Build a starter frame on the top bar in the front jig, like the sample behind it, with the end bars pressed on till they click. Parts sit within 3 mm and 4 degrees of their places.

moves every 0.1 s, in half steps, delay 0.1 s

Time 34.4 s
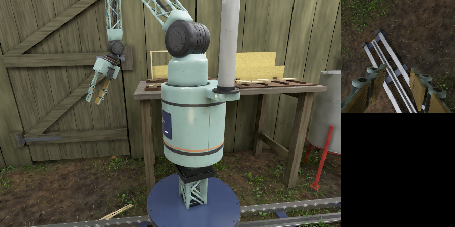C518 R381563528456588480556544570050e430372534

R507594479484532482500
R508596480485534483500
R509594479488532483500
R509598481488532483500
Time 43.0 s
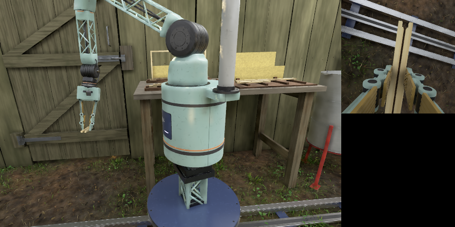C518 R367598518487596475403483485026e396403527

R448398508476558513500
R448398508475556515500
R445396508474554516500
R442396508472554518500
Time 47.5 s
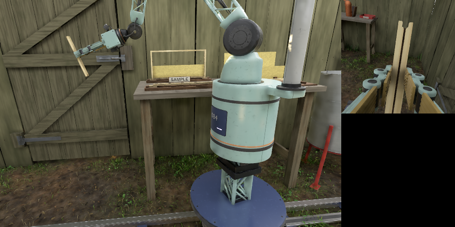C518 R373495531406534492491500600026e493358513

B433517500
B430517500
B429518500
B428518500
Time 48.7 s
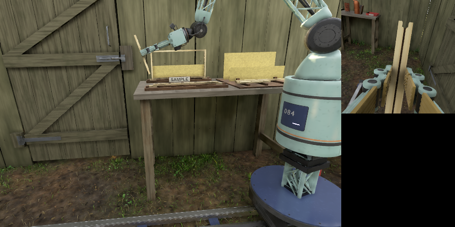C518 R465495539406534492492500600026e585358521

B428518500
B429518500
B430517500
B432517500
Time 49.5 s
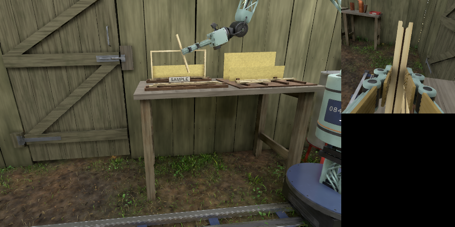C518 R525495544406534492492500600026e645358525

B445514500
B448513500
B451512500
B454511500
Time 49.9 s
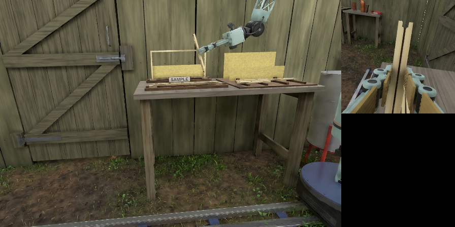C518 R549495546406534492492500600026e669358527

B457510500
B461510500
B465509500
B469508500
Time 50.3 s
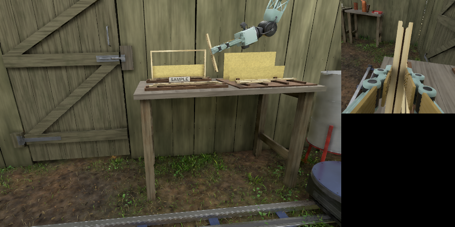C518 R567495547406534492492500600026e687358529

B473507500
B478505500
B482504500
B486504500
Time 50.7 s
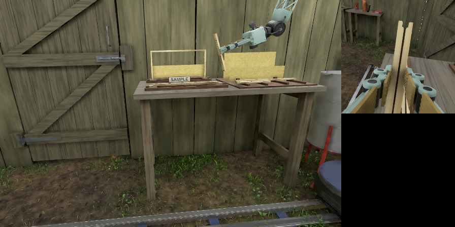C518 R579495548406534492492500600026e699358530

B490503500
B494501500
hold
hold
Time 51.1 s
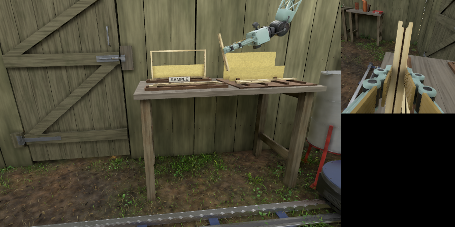C518 R584495549406534492492500600026e704358530

hold
R500506508499500504500
R499512516499500510500
R496522527498500520500
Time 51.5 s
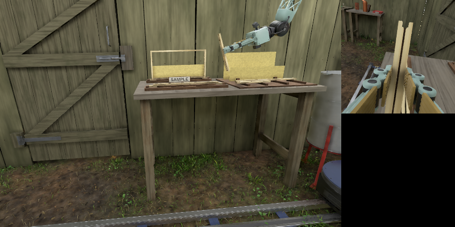C518 R584495549406534492492500600026e704358531

R497528533498500528500
R498534537498500534500
R499536535497500535500
R498536528496500530500
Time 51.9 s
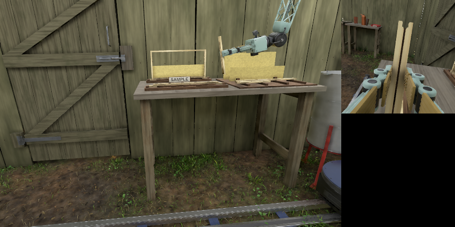C518 R583500555402519492492500600026e694371543

R499534521498500523500
R499528513
R500522508
R500512503
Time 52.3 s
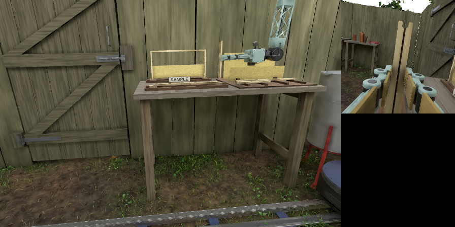C518 R583507560400503492492500600026e685388554

hold
hold
hold
R500510500
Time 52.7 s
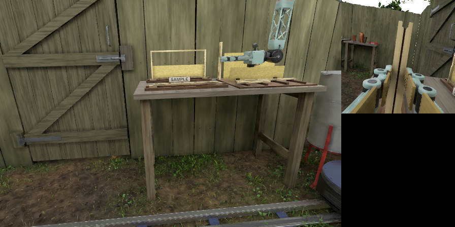C518 R583508560400503492492500600026e684389555

R500520500500502500500
R501524501
R500518500
R497512500
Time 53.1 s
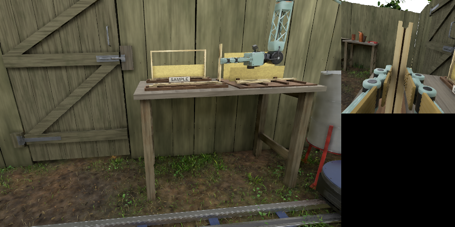C518 R583512560400503493493500600026e682392556

R494510497
R496512499
R500514500
R501514501
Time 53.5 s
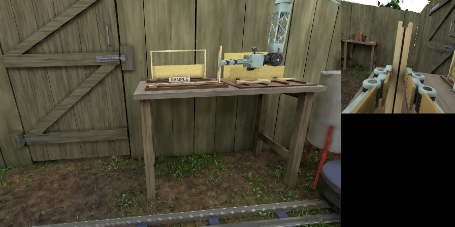C518 R583514560400503493493500600026e680395557

R501514501
R500512500
R500510500
hold
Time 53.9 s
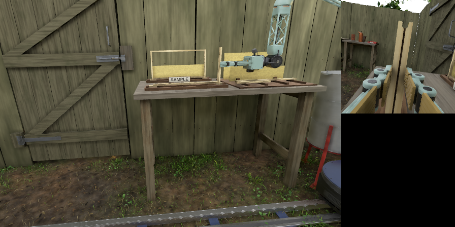C518 R583516560400502493493500600026e679397558

hold
R499516499
R499520499
R499522499
R501522499
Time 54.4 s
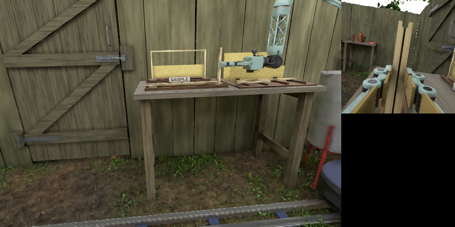C518 R583517560400501493493500600026e678398558

R501522499
hold
hold
R501510499
R501500499
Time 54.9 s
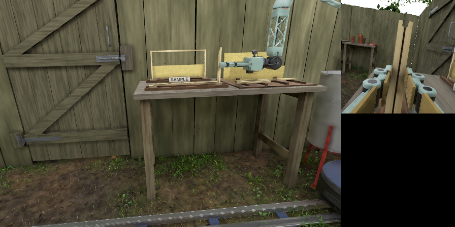C518 R583517560400500493493500600026e678399559

hold
hold
R500500500
hold
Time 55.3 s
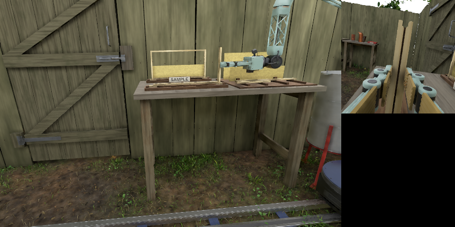C518 R583517560400502493493500600026e679398558

R500500500499500499524
hold
hold
hold
hold
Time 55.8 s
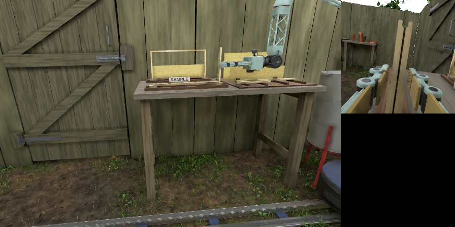C518 R583517560400503493493501600048e679397558

hold
hold
hold
R518500501500502497500
R538500503498504496500
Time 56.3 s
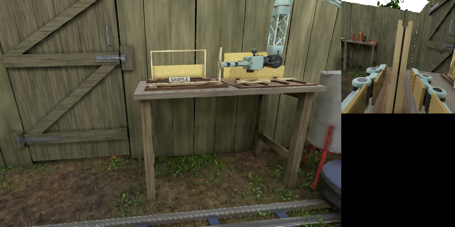C518 R583517560400503493493501600050e679397558

R560496507496504493500
R570498508494504492500
R575498505494498489500
R568502501498488487500
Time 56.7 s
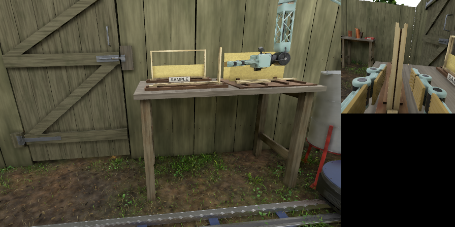C518 R596516561400508496496504600050e684392560

R554498502507472484500
R541498500518456481500
R534500502526448478500
R534502502535448478500
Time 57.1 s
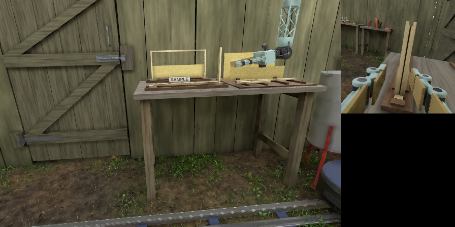C518 R606516561405519477476498597050e698384566

R531500502539452479500
R530500501542454479500
R527502501545458479500
R524500501548460479500
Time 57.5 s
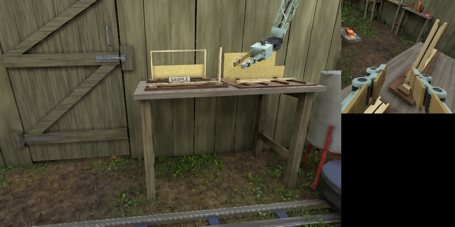C518 R613517561420541455444478580050e710374566

R523500499549462480500
R524500501549462480500
R523502499550464482500
R521500498551464485500
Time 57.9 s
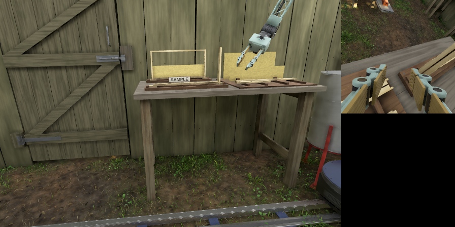C518 R618517561440565454422464551050e714364555

R521500498551464485500
R523500499551464485500
R521500498551464485500
R524500498551462487500
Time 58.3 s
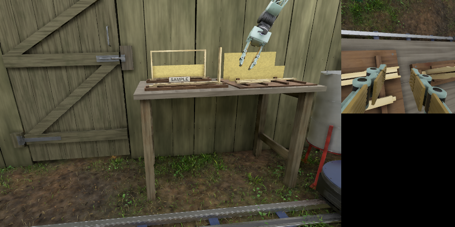C518 R623517562457584467410460515050e716356542

R524500498551462487500
R524500498549460489500
R523500497549460492500
R524502498548458493500
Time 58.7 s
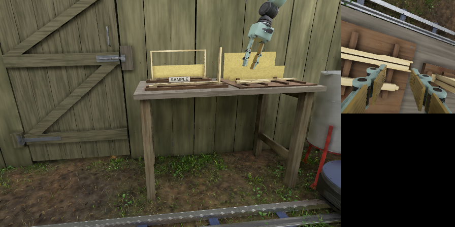C518 R627517562469594488409467476050e718349529

R527500495547456495500
R527500498544456495500
R527500495540456496500
R525502497535458498500
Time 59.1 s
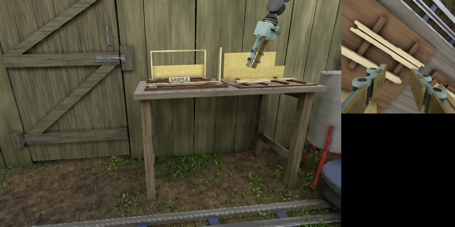C518 R633517562471595510421482441050e720344518

R523502497527464501500
R517502497518474501500
R513502498513480501500
R511502500510482501500
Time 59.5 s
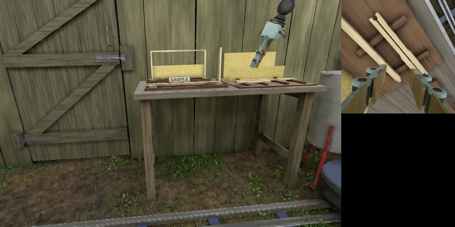C518 R637517562467592519438494422050e723342514

R511500503510482501500
R510500501510482501500
R517500500513474504500
R528502499517458508500
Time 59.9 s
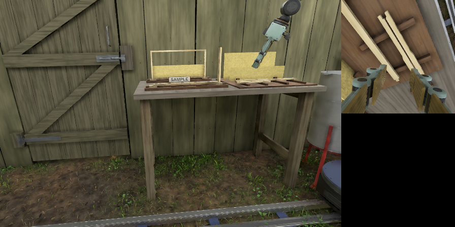C518 R639517561463590521450500414050e725341513

R531506499514452511500
R528508497509456511500
R527510495504460510500
R525510497502462510500
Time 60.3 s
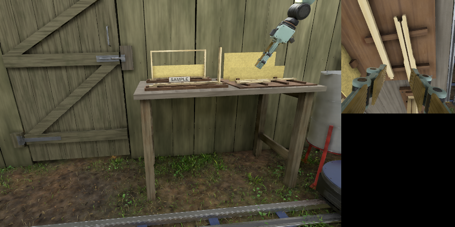C518 R645518561451585516478506403050e729340517

R524514498496462510500
R524518498493462510500
R523524497493470507500
R517532497493484502500
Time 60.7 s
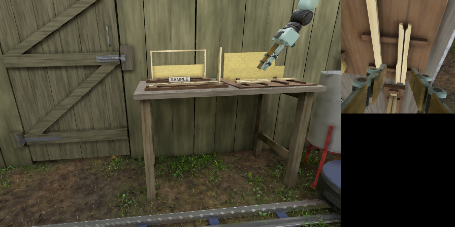C518 R650521561442582501504504400050e732342528

R507532498494496497500
R500526500496500496500
R499516499
R499508501
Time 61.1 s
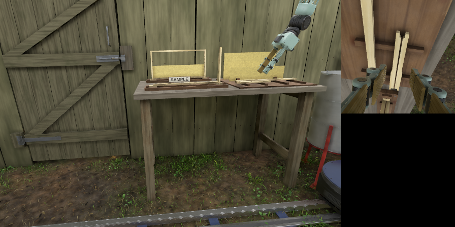C518 R651527560443582495509500400050e729346536

hold
hold
R492512500500500500496
R482526499
R470542499
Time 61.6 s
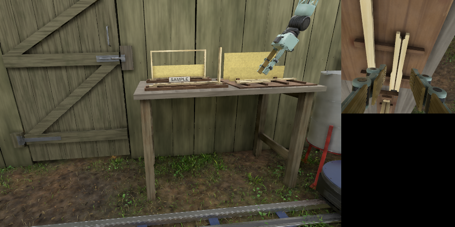C518 R650528560443582495508500400050e728347537

R466548498
R465550497
R467544497
R476532496
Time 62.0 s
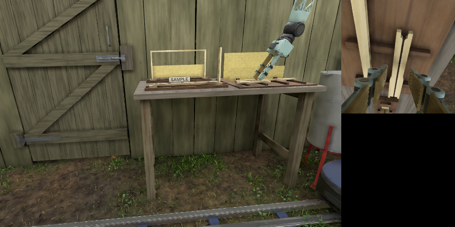C518 R644537560443582495509500400046e717355542

R483522498
R493510499
hold
hold
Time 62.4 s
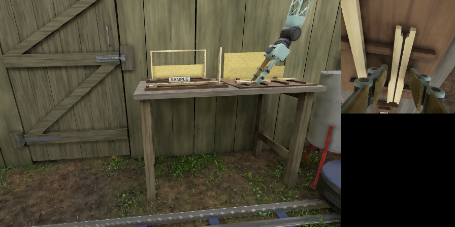C518 R640543559443582495509500400046e712359544

hold
R500500500500500500460
R500500500500498500460
R499500501500498500460
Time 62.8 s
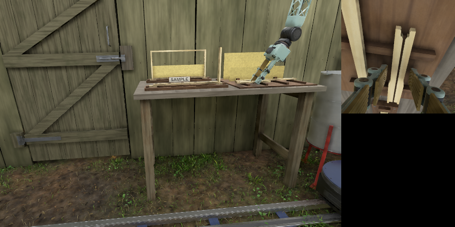C518 R640542559443582495509500400046e712359544

R499500501500500500460
R500500500500500500471
hold
hold
hold
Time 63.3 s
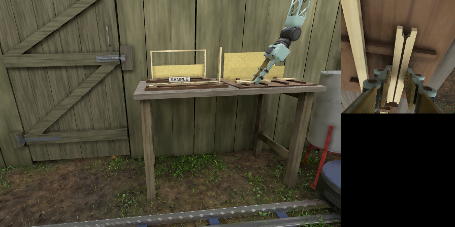C518 R640542560443582495509500400026e712359544

R500482500501500501500
R500462497503500506500
R494438486504502507500
R482428472504504507500
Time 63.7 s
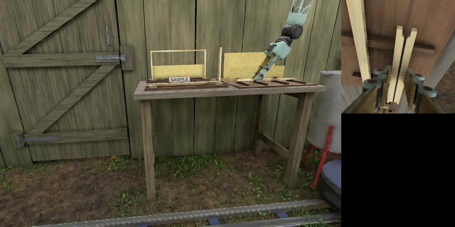C518 R640537559441581496509502400026e714357542

R472424448497514503500
R462430430490524502500
R450440419486530503500
R437448421483534503500
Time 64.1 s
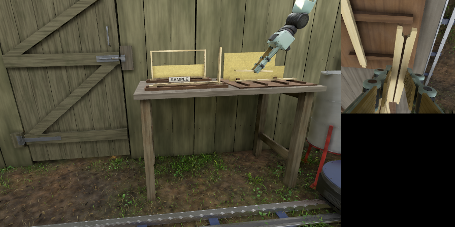C518 R633522548440580502496499400026e721346525

R423458430479536505500
R411468443478538506500
R399478459476540508500
R392484469473542508500
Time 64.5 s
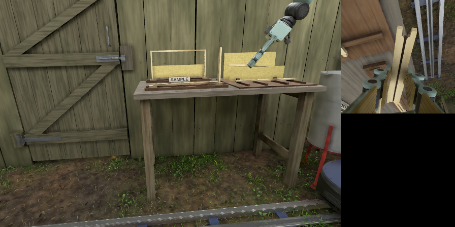C518 R617514534439579507469485406026e719342508

R389490480473544508500
R386494486472546509500
R385496493469546509500
R385496498468548511500
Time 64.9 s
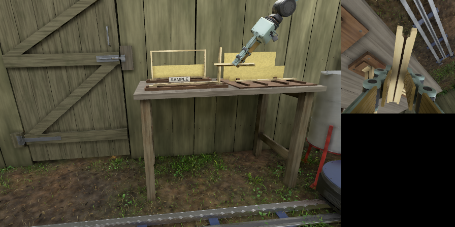C518 R593512529440579512441466427026e709347502

R388496504466548512500
R390496505468548513500
R393494511468548513500
R396494511465548514500
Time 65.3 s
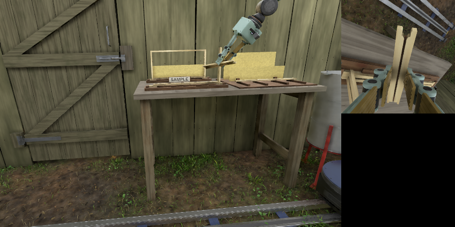C518 R570511529440579514423448462026e697354500

R399492517464548515500
R397490515464546515500
R399488517464544515500
R400488521464544515500
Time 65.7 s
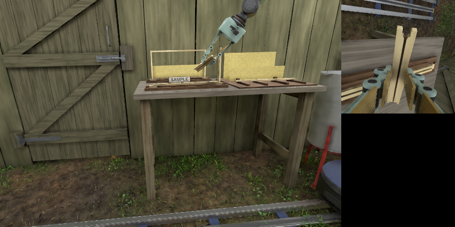C518 R549510532439578513422438505026e686362501

R397484515462544516500
R400486521461542515500
R400484524459540517500
R400482524457540517500
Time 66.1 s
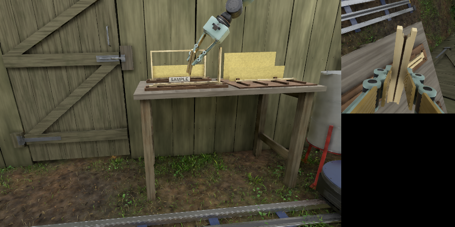C518 R529507536437577510435440546026e677372504

R400482524455538518500
R400480526455538518500
R399482528454536519500
R400482529454534519500
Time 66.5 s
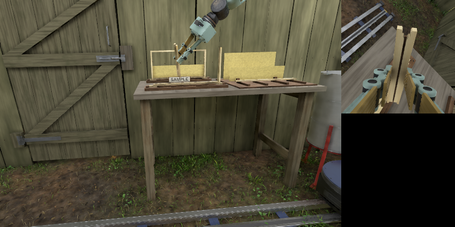C518 R509504540433574505458456579026e667383510

R400486532452532521500
R400486532451530520500
R400488532452528521500
R405494531458522521500
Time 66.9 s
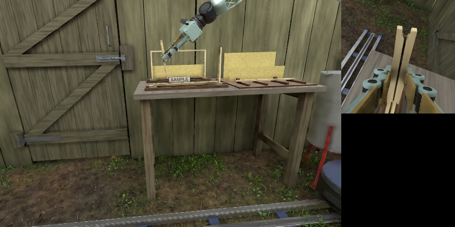C518 R489501546426567497482485597026e658398516

R416500530472514520500
R430508527488506519500
R451516520
R472522515500502508500
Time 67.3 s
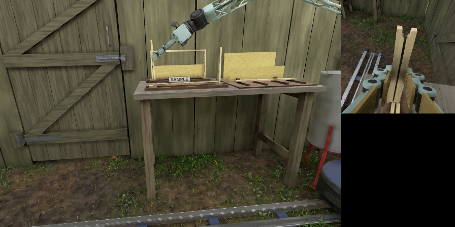C518 R474501550420559492491501600026e650415522

R489516512
hold
hold
hold
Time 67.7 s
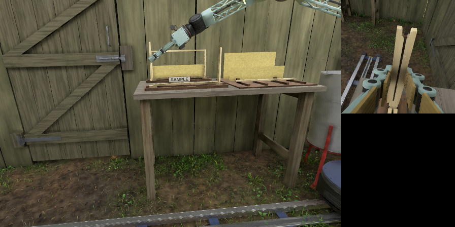C518 R471504551418557493492500600026e648420523

R500502503
hold
R500502503
R500502503
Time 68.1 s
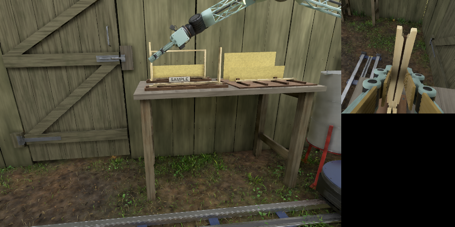C518 R471504551418557493492500600026e648420523

hold
hold
hold
R503514500
R503526500
